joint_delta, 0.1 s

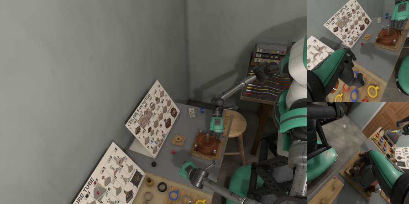R joints 40 38 -69 95 83 -59 -64, 348 -38 60, -1 0 -100, -25 97 0, 5, tips 18 32 106, 18 62 108, 6 43 74, -10 40 66, -21 40 59. L joints 73 88 -95 110 107 -36 -25, 400 319 188, -11 -14 -98, -82 58 1, 31, tips 16 -15 107, 16 -78 108, 6 -44 75, -10 -40 66, -22 -39 59. Torso joints 359. Base. Camera 238 836 1235, 37 -62 -70, -91 -39 -13

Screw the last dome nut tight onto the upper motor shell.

R499502500504493504514495t500505500i501495500m500500501r500500500l500499501 L500500500500500500500501t500500501i500500501m499500500r500500500l500500500 B500500500
